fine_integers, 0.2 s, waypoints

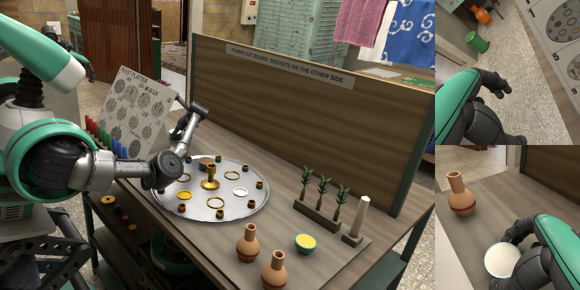R 652 103 43, -32 47 -82, 82 57 0, 53, tips 15 9 125, 24 77 126, 6 78 126, -10 40 66, -21 39 59. L 410 456 203, -1 0 -100, -98 -17 1, 67, tips 15 -6 125, 24 -88 126, 6 -88 125, -10 -40 66, -22 -39 60. Base. Camera -71 -927 620, 61 65 -45, 75 -66 7
65199,10282,4317,-11910,-22888,-3762,5315,1523,906,12479,2366,7655,12580,600,7787,12566,-981,4041,6578,-2104,3941,5920,40985,45603,20282,24049,-20171,-78,6700,1506,-590,12459,2371,-8772,12557,584,-8808,12525,-999,-4010,6609,-2165,-3940,5987,0,0,0

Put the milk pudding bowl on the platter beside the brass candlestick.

65219,10282,4352,-11911,-22887,-3762,3492,1619,3262,12178,2275,6560,12390,600,6681,12262,-981,4041,6379,-2104,3941,5720,40986,45593,20285,24036,-20197,-85,6726,1520,-638,12452,2327,-8819,12556,586,-8828,12527,-1007,-3949,6612,-2146,-3938,5999,-6,-8,2
